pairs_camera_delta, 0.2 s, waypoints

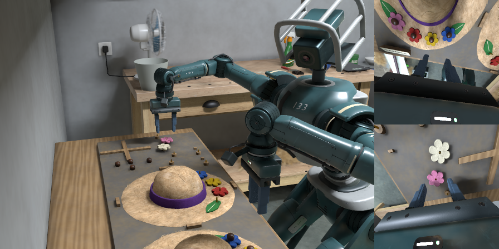R -83 17 1616, 1 94 34, -97 10 -24, 52. L 163 182 957, 1 94 35, -25 -33 91, 40. Base. Camera 639, -2 -94 -34

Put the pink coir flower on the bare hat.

R: position x=+3 y=+35 z=+14 rotation rx=+0.3 ry=+0.1 rz=-0.3 grip=+7 | L: position x=+0 y=+0 z=+0 | base forward=+0 left=+0 turn_left=+0.0
